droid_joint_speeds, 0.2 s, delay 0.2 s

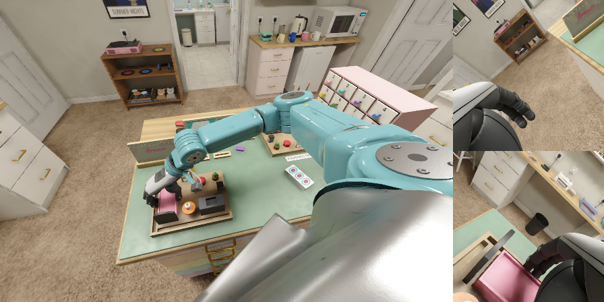R joints 74 44 -89 115 61 -48 15, 426 -78 49, -2 0 -100, 49 87 -1, 49, tips 16 15 124, 24 79 125, 6 79 125. L joints 115 85 -106 133 74 -58 33, 418 299 196, 0 -1 -100, -94 35 -1, 60, tips 15 -9 125, 24 -84 125, 7 -84 125. Torso joints 318. Base. Head -42 47. Camera 124 -53 533, 50 -46 -73, -67 -74 0

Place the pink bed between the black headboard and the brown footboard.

[0.00, 0.00, 0.00, 0.01, 0.00, 0.00, 0.00, 0.55, -0.004, -0.072, 0.011, 0.004, 0.040, 0.005, 0.001, 0.034, 0.006, 0.00, 0.00, 0.00, 0.00, 0.00, 0.00, 0.00, 0.38, 0.000, 0.000, 0.000, 0.000, 0.000, 0.000, 0.000, 0.000, 0.000, 0.000, 0.000, 0.000, 0.00, 0.00, 0.00]
